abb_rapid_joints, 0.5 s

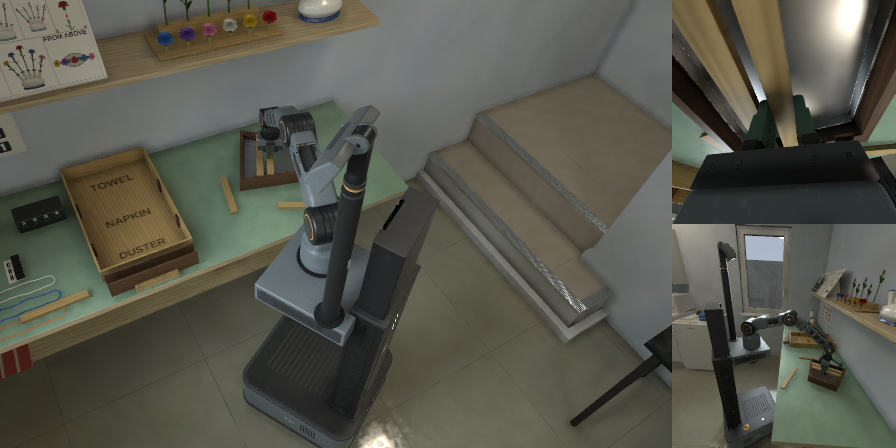R joints 41 65 64 0 51 14, 502 -378 59, -1 1 -100, -82 -58 0, 25. Torso joints 566. Base. Camera -334 920 1534, 24 -59 -77, -87 -48 11
MoveAbsJ [40.6,64.8,64.2,0.1,51.5,14.0], vmax, fine, tool0;
g_MoveTo 24.9;
Set_torso [565.6];
Set_base [0.0,0.0,0.0];

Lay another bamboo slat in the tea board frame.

MoveAbsJ [40.6,64.5,64.7,0.1,50.8,14.1], vmax, fine, tool0;
g_MoveTo 39.9;
Set_base [-0.3,0.0,0.0];
